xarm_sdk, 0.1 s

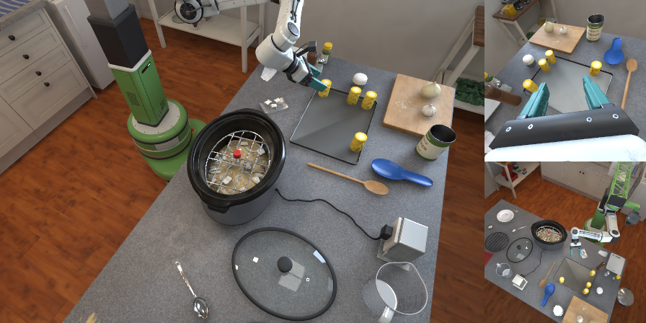R 896 -182 250, 72 36 -59, 45 -89 0, 66. Base. Camera 916 -1010 886, -21 53 -82, 94 33 -3
arm.set_servo_cartesian([895.7, -181.5, 250.1, 179.9, -53.8, 26.6])
arm.set_gripper_position(598)
base.move(0.0, 0.0, 0.0)

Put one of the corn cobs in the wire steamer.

arm.set_servo_cartesian([900.9, -118.0, 227.2, 180.1, -54.7, 32.1])
base.move(-0.1, -0.1, 0.0)
